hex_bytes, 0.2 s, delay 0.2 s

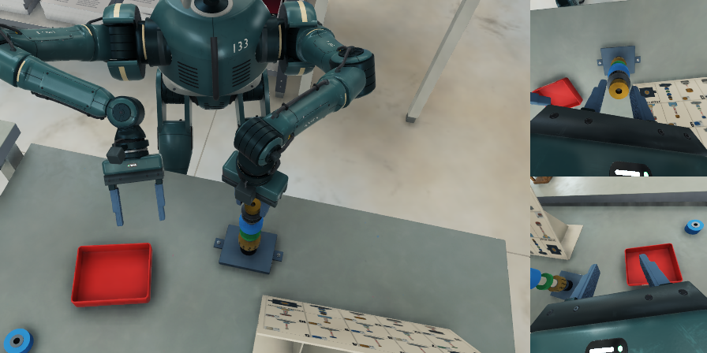R -191 857 438, 15 63 -76, -98 0 -19, 71. L 30 812 450, 0 100 1, 88 0 -48, 42. Base. Camera 1037, 6 84 53, 100 -7 0

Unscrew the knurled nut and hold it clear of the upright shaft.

8008008008008008005AC7FF80180781080CD459E2800800800
